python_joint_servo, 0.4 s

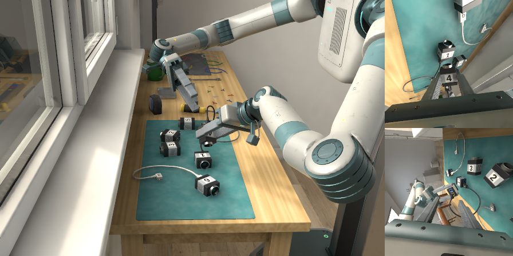R joints 59 37 -72 89 -49 70 26, 528 -36 155, -42 81 -41, -12 -49 -86, 62. L joints 45 48 -82 137 12 -56 24, 492 63 81, 56 -54 -63, 83 42 37, 44. Torso joints 750. Base. Camera 606 1150 611, -6 -91 -42, -100 5 3
right.servo_j([1.031, 0.650, -1.248, 1.547, -0.857, 1.229, 0.457])
right.gripper.move(0.062)
left.servo_j([0.782, 0.841, -1.432, 2.390, 0.215, -0.986, 0.411])
left.gripper.move(0.044)
torso.move(0.750)
base.move(0.000, 0.000, 0.000)

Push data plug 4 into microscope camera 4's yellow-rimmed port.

right.servo_j([1.039, 0.644, -1.220, 1.715, -1.256, 1.105, -0.086])
left.servo_j([1.065, 0.745, -1.514, 2.351, 0.855, -1.387, 0.346])
left.gripper.move(0.034)
